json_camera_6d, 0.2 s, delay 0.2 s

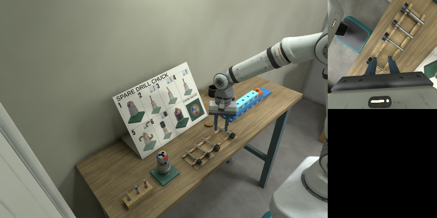R 251 82 1010, 5 88 47, -98 -5 21, 32. Base. Camera 1690, -9 -78 -61
{"arm": {"position": [0.251, 0.082, 1.010], "rotation": [-0.206, 0.466, -0.860, -0.977, -0.053, 0.205], "gripper": 0.032}, "base": [0.000, 0.000, 0.000]}

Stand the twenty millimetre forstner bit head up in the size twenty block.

{"arm": {"position": [0.202, 0.118, 0.983], "rotation": [0.326, 0.675, -0.662, -0.945, 0.256, -0.203], "gripper": 0.032}, "base": [0.000, 0.000, 0.000]}
